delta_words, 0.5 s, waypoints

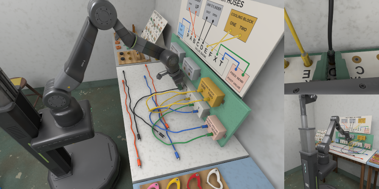R 229 569 683, 41 91 9, -20 0 98, 12. Base. Camera 1439, 0 68 74, 100 0 0

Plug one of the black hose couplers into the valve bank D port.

R right 5 down 1 away 1 tipaway 0 close 12 B500500500
